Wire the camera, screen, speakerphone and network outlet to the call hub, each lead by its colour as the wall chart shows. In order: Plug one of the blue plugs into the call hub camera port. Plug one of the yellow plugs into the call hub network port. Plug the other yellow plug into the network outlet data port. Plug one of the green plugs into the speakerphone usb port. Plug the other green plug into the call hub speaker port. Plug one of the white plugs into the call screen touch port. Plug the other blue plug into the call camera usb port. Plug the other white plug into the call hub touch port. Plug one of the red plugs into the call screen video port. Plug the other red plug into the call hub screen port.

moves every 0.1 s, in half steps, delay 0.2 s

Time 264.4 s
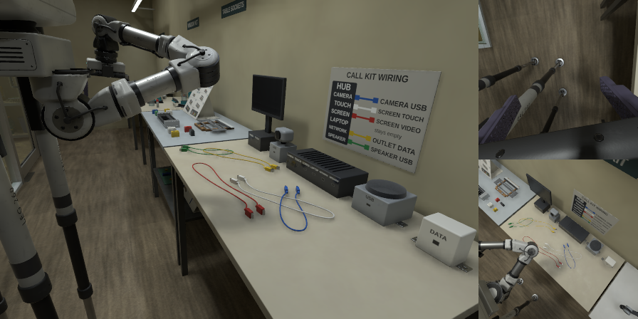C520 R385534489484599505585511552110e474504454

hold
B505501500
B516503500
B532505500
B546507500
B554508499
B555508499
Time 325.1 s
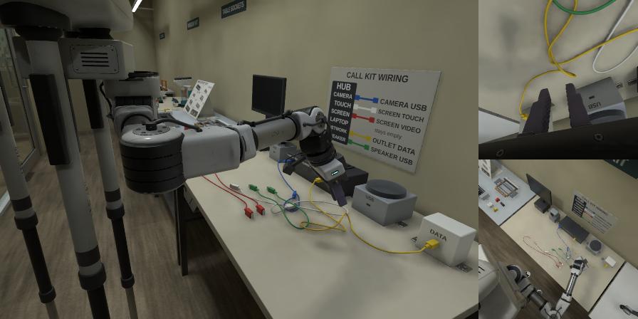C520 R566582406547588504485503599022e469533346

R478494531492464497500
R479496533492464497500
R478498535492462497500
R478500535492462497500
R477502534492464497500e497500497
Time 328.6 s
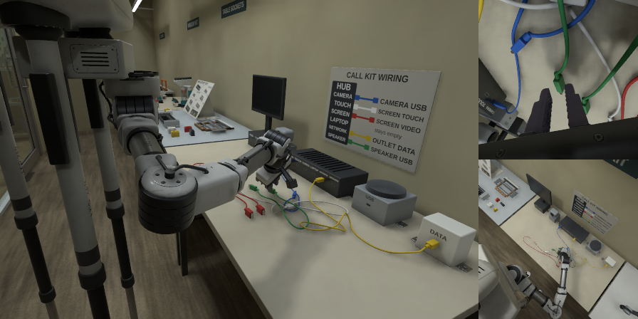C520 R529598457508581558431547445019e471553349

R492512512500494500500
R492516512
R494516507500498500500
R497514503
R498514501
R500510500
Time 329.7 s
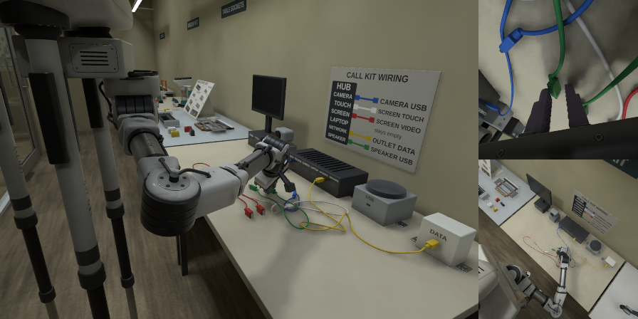C520 R528602460507580559433548443020e473555351

R504508505494498507497
R503506503490500513500
R504508505483500520500
R504508505476500525500
R504510505475500528500e567458541
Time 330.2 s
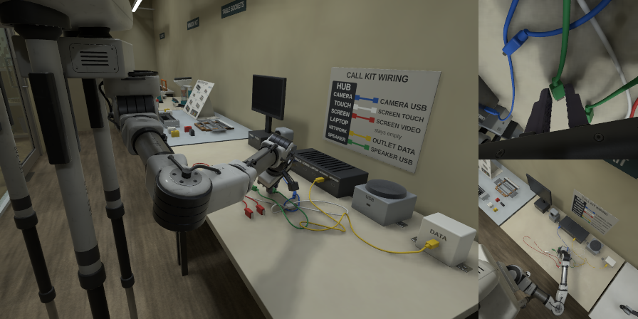C520 R530603461502583556431542441019e478553353

R504510505475500528500
R503508503477500527500
R502508504478500525500
R502506504486502517500
hold
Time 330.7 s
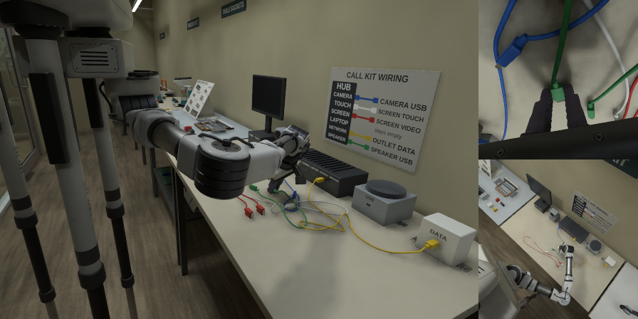C520 R530604462480591537425510435017e494544364

R501502502500500500483
hold
hold
hold
hold
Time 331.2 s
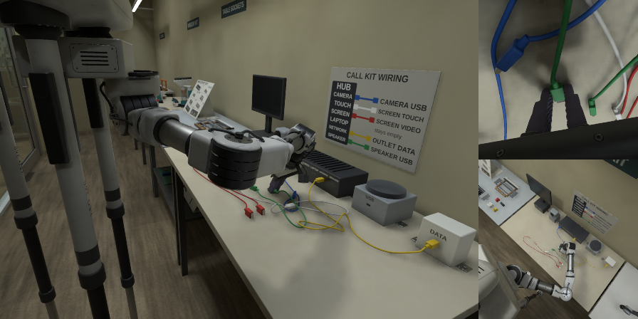C520 R531605462473591531424500435017e498543368

hold
hold
hold
R502464495500506500500e493480490
R505426491500512500500e488462483
R506406489500516500500e489452485
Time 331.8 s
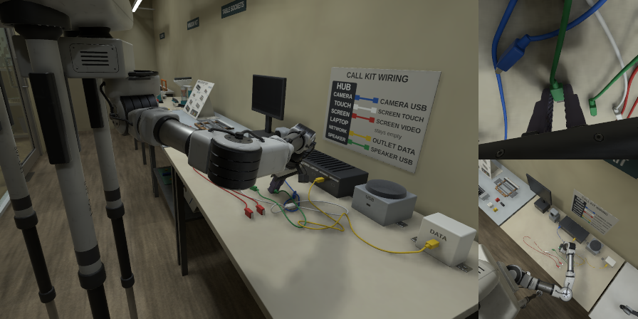C520 R531604462473591531424500435016e498543368

R506408489500516500500e489452485
R510410483500518500500e482452484
R516412476501522502500e479454481
R521422463501528502500e469462474
R529434451500534500500e464466472
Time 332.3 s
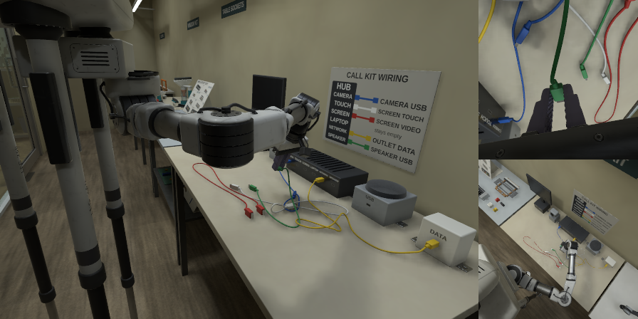C520 R533580458479592534415500448016e495531363

R534454442500538500500e458476468
R537468439500538500500e460478472
R539480438502538499500e460486473
R540488435500540500500e460492473
R541494433500540500500e465492478
